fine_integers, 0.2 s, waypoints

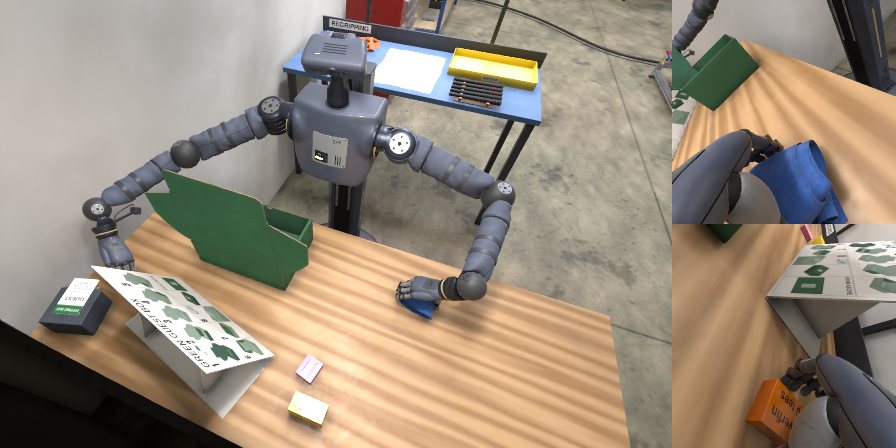R 670 -492 19, 33 -14 -93, 35 94 -2, 75, tips 15 2 124, 21 92 126, 4 92 125, -13 93 121, -28 94 108. L 403 417 17, -1 -1 -100, 16 99 -1, 96, tips 15 12 123, 21 -106 124, 4 -106 125, -13 -107 122, -28 -104 102. Base. Camera 970 329 962, -61 -21 -76, -35 93 2
66971,-49229,1928,4885,27418,-1140,7463,1511,201,12412,2103,9152,12556,413,9176,12541,-1265,9261,12146,-2787,9352,10767,40282,41678,1741,-2560,-31258,208,9600,1483,1237,12279,2101,-10591,12404,384,-10594,12515,-1266,-10652,12192,-2767,-10399,10241,0,0,0

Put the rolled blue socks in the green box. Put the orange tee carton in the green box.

66971,-49232,1929,4885,27418,-1141,5784,1511,1501,12412,2103,8052,12556,413,7976,12541,-1265,8061,12146,-2787,8252,10967,40294,41680,1627,-2561,-31257,209,8081,1483,-463,12379,2101,-8991,12504,384,-9394,12515,-1266,-9552,12193,-2767,-9499,10741,20,1,3
